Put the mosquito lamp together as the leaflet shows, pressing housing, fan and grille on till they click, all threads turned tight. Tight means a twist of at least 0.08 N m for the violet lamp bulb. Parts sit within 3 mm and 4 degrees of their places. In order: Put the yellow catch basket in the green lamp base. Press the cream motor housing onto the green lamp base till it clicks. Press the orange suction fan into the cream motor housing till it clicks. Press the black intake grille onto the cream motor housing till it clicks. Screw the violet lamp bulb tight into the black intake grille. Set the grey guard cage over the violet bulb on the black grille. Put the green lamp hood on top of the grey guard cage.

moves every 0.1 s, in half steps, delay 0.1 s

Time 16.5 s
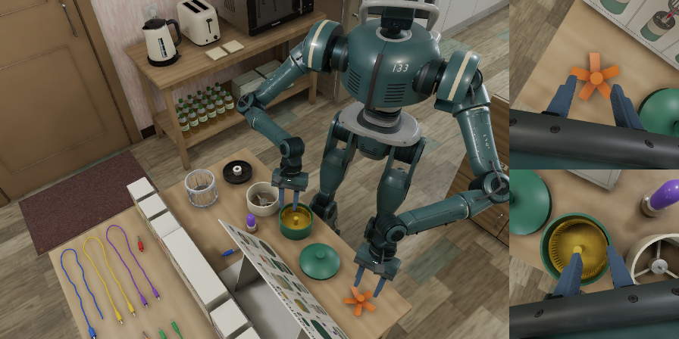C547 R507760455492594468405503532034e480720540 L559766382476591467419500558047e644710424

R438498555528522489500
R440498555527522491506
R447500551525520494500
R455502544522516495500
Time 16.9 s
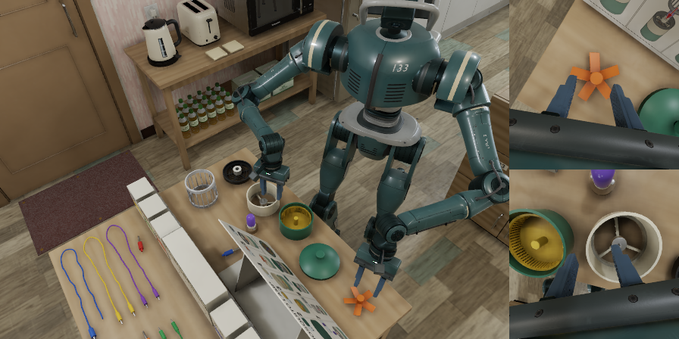C547 R493759469497600491413502550046e475714546 L559766382476591467419500558047e644710424

R472500526513510496500
hold
hold
hold
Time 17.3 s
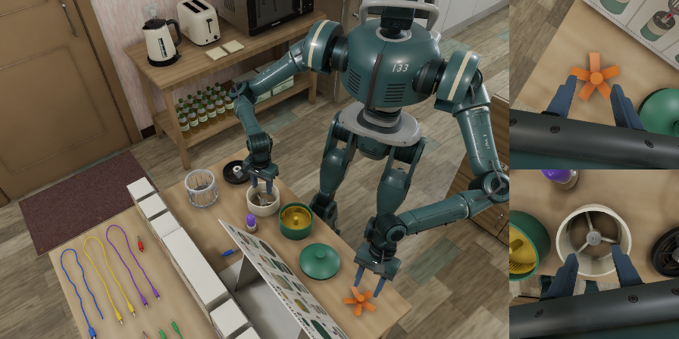C547 R488759473500600499416500555046e475713547 L559766382476591467419500558047e644710424

R501522502
R501542502501500502500
R502546499
R502542499
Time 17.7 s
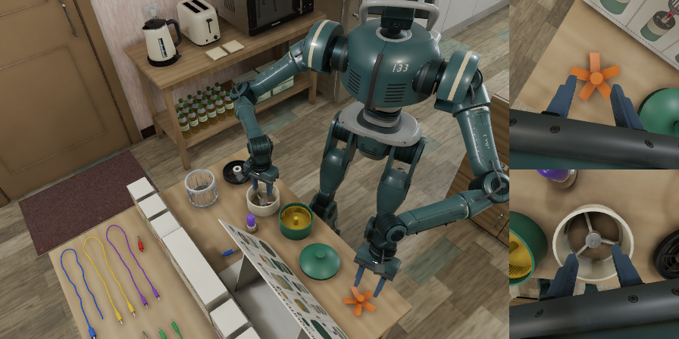C547 R488765473499600500416499555046e476715547 L559766382476591467419500558047e644710424

R500542500
R500540500
R500538500
R500536500
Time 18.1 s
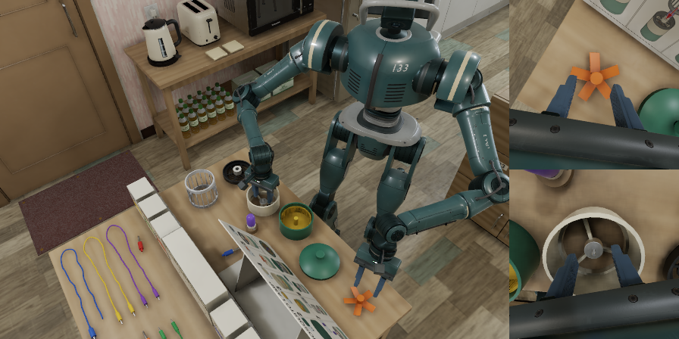C547 R488773473499600500416499555046e477717548 L559766382476591467419500558047e644710424

R500522500
hold
R500500500
R500500500500500500471
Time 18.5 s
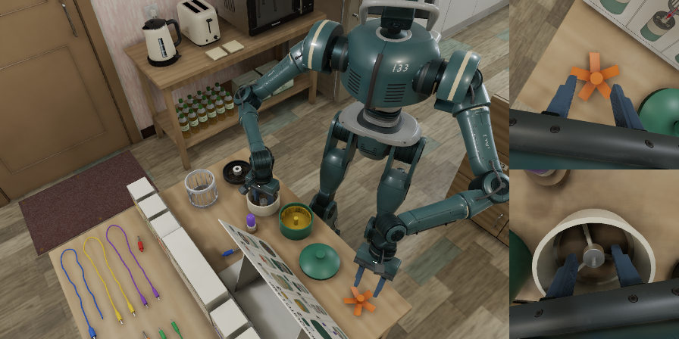C547 R488777473499600500416499555046e478719548 L559766382476591467419500558047e644710424

hold
hold
hold
hold
